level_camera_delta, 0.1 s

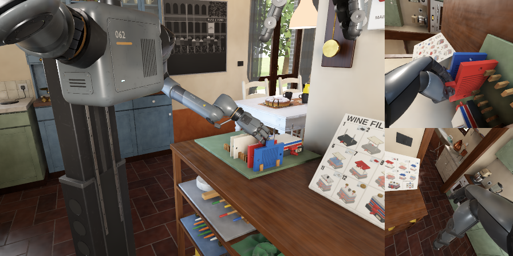R 172 -22 401, 0 100 0, 90 0 -43, 96, tips 17 -13 122, 29 106 123, 6 107 125, -18 107 121. L 284 371 993, 63 71 30, -43 0 90, 6, tips 17 -38 123, 25 -60 125, 6 -60 125, -13 -54 121. Base. Camera 499, -1 30 95, 100 3 0

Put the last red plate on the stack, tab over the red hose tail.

R500500500 L500487498500500500494t505468483i498522490m500512495r500500500 B500500500
